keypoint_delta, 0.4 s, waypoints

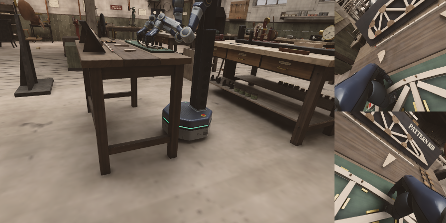R -247 172 2015, 0 100 0, -97 0 -23, 10, tips 15 30 124, 15 63 125, 7 45 63, -10 42 57, -22 42 52. L -138 172 1727, 0 100 0, 78 0 63, 13, tips 15 -27 124, 15 -65 125, 6 -44 67, -10 -40 59, -22 -40 54. Base. Camera 1067, 2 40 92, 100 -5 0

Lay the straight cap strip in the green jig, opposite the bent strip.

R500481498504501501495501498t500499501i500501500m499498510r500499506l501497506 L499481499496499497503499503t500498500i500499500m500500506r500499505l500500504 B500500500
